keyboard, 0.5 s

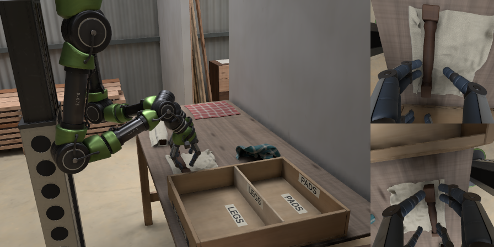R -24 598 1167, 0 100 3, -97 1 -22, 26, tips 0 -22 145, 12 21 147, -12 21 146. L -33 612 1306, -1 100 1, 97 1 22, 41, tips 0 30 145, 12 -29 147, -12 -29 147. Base. Camera 685, -2 35 94, 100 4 0

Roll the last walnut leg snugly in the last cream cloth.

R> a10 f9 s3 i1 x1 L> a6 f10 s4 x1
